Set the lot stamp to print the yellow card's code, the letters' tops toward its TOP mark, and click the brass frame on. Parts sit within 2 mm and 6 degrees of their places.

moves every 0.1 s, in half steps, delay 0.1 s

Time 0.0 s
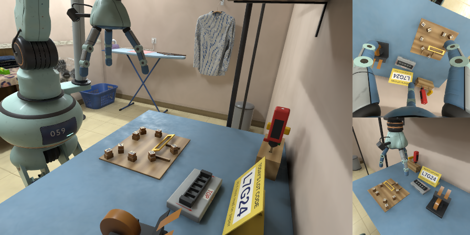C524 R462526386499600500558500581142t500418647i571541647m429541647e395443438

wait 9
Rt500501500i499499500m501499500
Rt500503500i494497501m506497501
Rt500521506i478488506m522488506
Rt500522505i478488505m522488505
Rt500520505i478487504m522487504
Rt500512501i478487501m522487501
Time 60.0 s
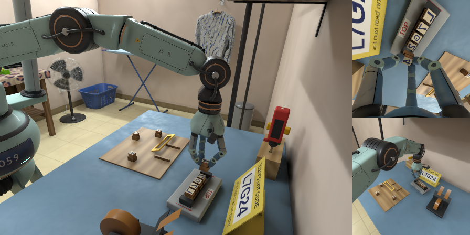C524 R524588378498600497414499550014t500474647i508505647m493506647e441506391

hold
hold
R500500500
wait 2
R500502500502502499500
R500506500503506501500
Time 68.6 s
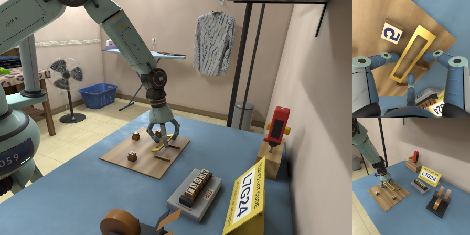C524 R495605430520598491589478460058t500464638i532518639m468518638e429479418

hold
Rt500501499i495497494m506497494
R502506499t500511495i490494494m511494494
R502508499i490494495
R500508500t500509496i492496498m507496498
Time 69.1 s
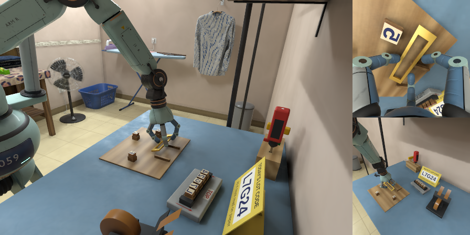C524 R495606430520598491589478460042t500470635i525515634m476514633e429479418

R500508500t500497501i499499498m501499498
Rt500500498i497497497m503497497
Rm503497497
hold
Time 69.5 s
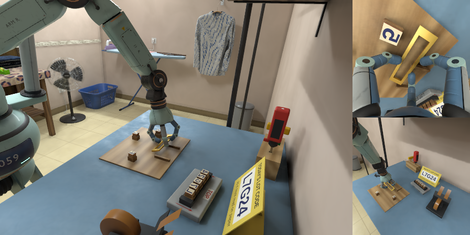C524 R495607430520598491589478460040t500469632i523515632m477514631e430480418

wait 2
R500498500
R500490500
R500470500
R499450498500496500500t500504498i497497499m503497499
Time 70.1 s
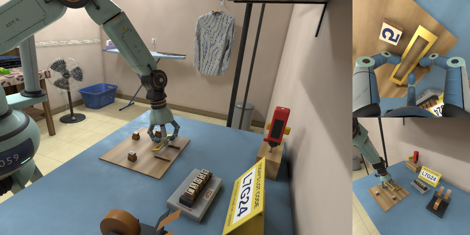C524 R495606430520598491589478460040t500468633i522514631m478514631e428478418

R500438493498490501500
R505436485497480502500
R512438472494464506500
R517448461491450508500
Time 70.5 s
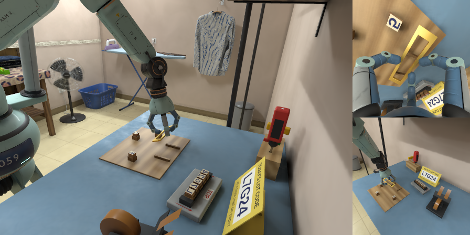C524 R496592428520598492593478472038t500468633i521513632m479513631e423470414

R520464451489438509500
R520482447489430509500
R521494444489426509500
R522498446489428509500
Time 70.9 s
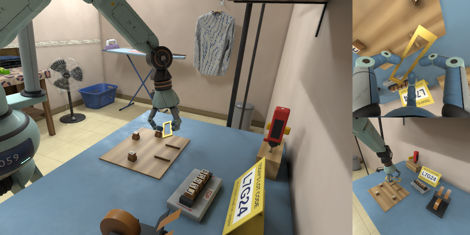C524 R500586417517598494597484520038t500468633i521513631m479513631e423470408

R522500446488426507500
R522500446488426507500
R522498446491426508500
R522500446491426508500
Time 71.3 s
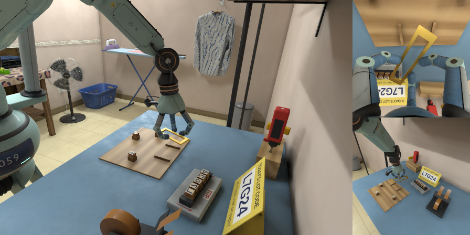C524 R505586405515599495572493569038t500468633i521513631m479513631e426473402

R521500444490426506500
R520500447491426505500
R520500447492426507500
R521500444492426507500
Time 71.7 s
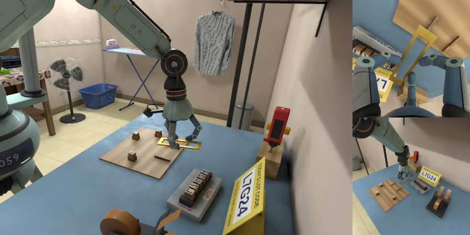C524 R509586394511599497524500597038t500468633i521513631m479513631e429477397

R522498446494426506500
R522500446494426506500
R521500444495426503500
R521500444495426503500
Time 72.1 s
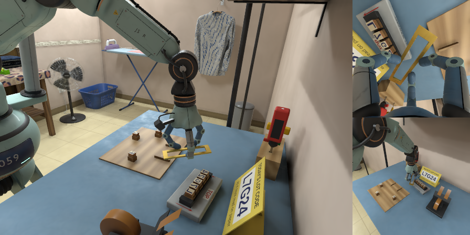C524 R513586382508600499469504595038t500468633i521513631m479513631e432484391

R520500447496428505500
R519504450498430504500
R517516458497440502500
R513526467497454502500
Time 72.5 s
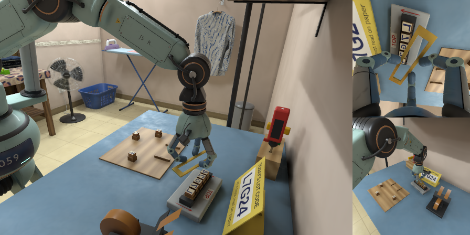C524 R517587370505600501425504566038t500468633i521513631m479513631e435492385

R507534480498472501500
R504536491500488500500
R501528497499496498500
R500514500499498498500
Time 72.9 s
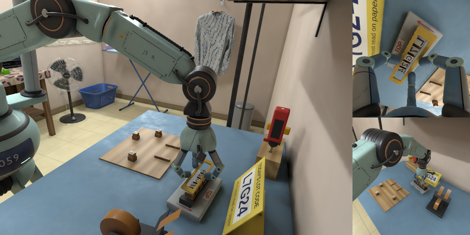C524 R519594366504600501414503552038t500468633i521513631m479513631e438498383

R500504500
hold
R500500500
hold
hold
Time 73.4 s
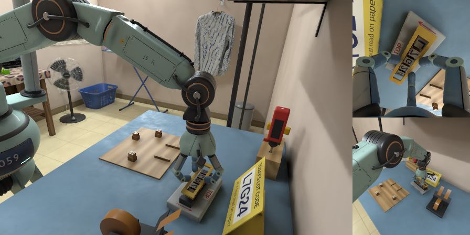C524 R519595366505600501414504551038t500468633i521513631m479513631e438498383

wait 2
R500502500501500502500
R501504502502502503500
R499508503501502506500
R498510501
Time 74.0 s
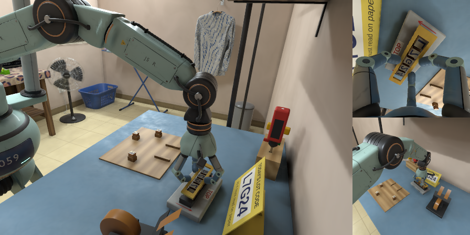C524 R519596367502600502414501552038t500468633i521513631m479513631e438501383

R501508502500500500500
R502504503
R503502505498500501500
R502500503497500502500
